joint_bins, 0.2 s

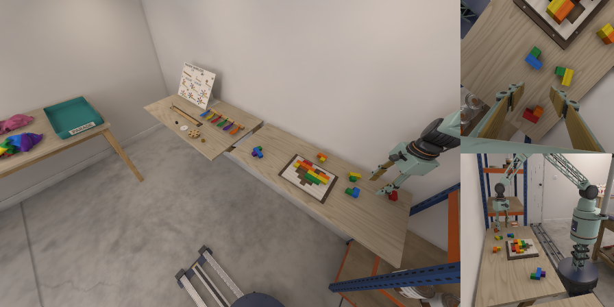R joints -1 50 93 1 37 56, 871 23 84, -1 1 -100, 83 56 0, 74. Torso joints 162. Base. Camera 37 265 790, 49 47 -74, 69 -72 0

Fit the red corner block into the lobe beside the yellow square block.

138 133 114 128 137 151 106 128 128 128 128
